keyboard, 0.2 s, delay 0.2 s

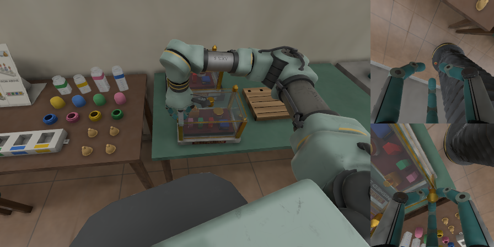R -17 459 384, 0 100 0, -83 0 -56, 19, tips 0 -16 146, 15 9 146, -16 9 146. L -418 358 66, 0 100 0, 46 0 89, 34, tips 0 25 146, 21 -13 147, -22 -13 147. Base. Camera 631, 0 79 62, 100 0 0

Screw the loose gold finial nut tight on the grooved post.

R> e17 x15
